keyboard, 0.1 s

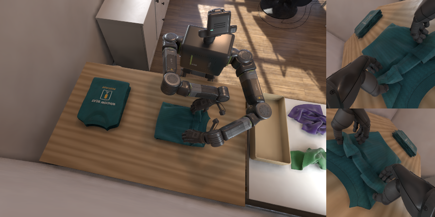R 226 1030 426, 2 100 0, -99 2 -11, 50, tips 15 13 124, 20 79 125, 4 77 125, -12 76 122, -29 79 110. L 165 1028 254, 1 100 0, 93 -1 -37, 51, tips 15 -13 124, 21 -79 125, 4 -79 125, -13 -79 122, -29 -78 110. Base. Camera 1070, -1 92 40, 100 1 0

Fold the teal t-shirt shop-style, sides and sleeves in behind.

R> d1 thumb 0 1 0 L> l1 x1 index 0 1 0
